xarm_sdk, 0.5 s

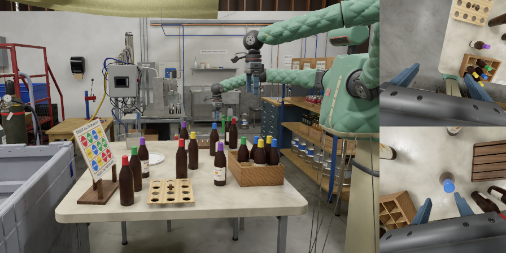R 769 -408 278, 0 0 -100, 5 -100 0, 55. L 726 417 546, 0 0 -100, 0 -100 0, 110. Base. Camera 1053 1752 667, -4 -98 -20, -100 4 -1
right.set_servo_cartesian([768.7, -408.1, 277.9, -179.7, 0.2, 3.0])
right.set_gripper_position(423)
left.set_servo_cartesian([726.5, 416.8, 545.9, -180.0, 0.1, 0.0])
left.set_gripper_position(850)
base.move(0.0, 0.0, 0.0)

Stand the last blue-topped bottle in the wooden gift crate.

right.set_servo_cartesian([780.8, -430.2, 276.0, -180.0, -0.4, 2.4])
left.set_servo_cartesian([725.9, 416.4, 546.3, -179.9, 0.1, 0.0])
